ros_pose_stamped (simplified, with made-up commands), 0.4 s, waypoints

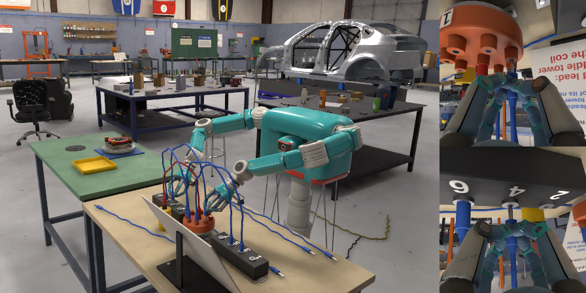R 618 -222 103, 68 26 -69, 27 78 56, 6, tips 0 -5 120, 5 0 120, 0 14 121, -17 0 122. L 618 52 133, 63 -23 -74, -22 86 -46, 6, tips 0 3 119, 7 0 121, 0 -17 122, -15 0 122. Base. Camera 1433 1184 803, -58 -76 -28, -80 60 2
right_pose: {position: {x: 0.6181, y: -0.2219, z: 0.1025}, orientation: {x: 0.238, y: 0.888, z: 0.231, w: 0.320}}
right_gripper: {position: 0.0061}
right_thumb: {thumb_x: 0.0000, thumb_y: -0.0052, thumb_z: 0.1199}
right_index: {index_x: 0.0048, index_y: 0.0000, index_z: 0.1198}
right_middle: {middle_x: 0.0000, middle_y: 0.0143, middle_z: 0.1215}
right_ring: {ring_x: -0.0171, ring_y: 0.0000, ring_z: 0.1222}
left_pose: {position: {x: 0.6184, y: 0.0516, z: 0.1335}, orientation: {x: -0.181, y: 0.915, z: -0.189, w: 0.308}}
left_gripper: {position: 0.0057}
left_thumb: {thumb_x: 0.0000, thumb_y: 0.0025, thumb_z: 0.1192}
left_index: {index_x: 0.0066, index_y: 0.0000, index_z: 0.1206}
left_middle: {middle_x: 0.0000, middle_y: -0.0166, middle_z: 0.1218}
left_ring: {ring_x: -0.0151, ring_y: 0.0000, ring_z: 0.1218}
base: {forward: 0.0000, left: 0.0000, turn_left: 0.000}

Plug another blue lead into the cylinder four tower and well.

right_pose: {position: {x: 0.6188, y: -0.2217, z: 0.0837}, orientation: {x: 0.238, y: 0.888, z: 0.231, w: 0.320}}
right_gripper: {position: 0.0000}
right_thumb: {thumb_x: 0.0000, thumb_y: 0.0118, thumb_z: 0.1069}
right_index: {index_x: -0.0212, index_y: 0.0000, index_z: 0.0977}
right_middle: {middle_x: -0.0020, middle_y: -0.0137, middle_z: 0.1015}
right_ring: {ring_x: 0.0159, ring_y: -0.0010, ring_z: 0.0972}
left_pose: {position: {x: 0.6188, y: 0.0506, z: 0.1152}, orientation: {x: -0.181, y: 0.915, z: -0.187, w: 0.308}}
left_gripper: {position: 0.0000}
left_thumb: {thumb_x: 0.0000, thumb_y: -0.0127, thumb_z: 0.1070}
left_index: {index_x: -0.0214, index_y: 0.0000, index_z: 0.0976}
left_middle: {middle_x: 0.0000, middle_y: 0.0143, middle_z: 0.0998}
left_ring: {ring_x: 0.0150, ring_y: 0.0000, ring_z: 0.0997}
